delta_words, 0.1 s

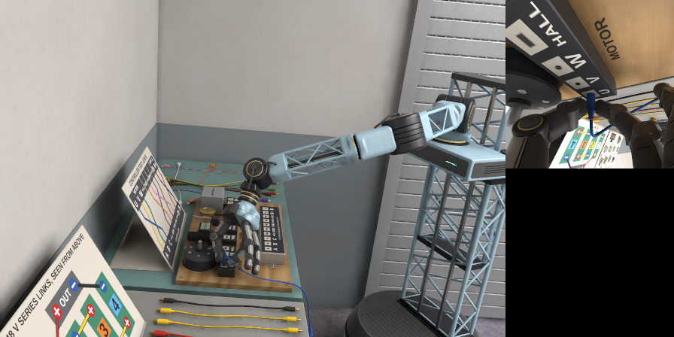R -23 720 1281, -30 76 -57, 87 -3 -49, 6, tips 0 -14 175, 30 94 176, 0 15 177, -30 94 177. Base. Camera 1612, 3 32 95, 100 -8 0

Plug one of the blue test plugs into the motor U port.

R down 2 away 1 tipaway 0 close 6t500521490i500500500m500466482r500500500 B500500500
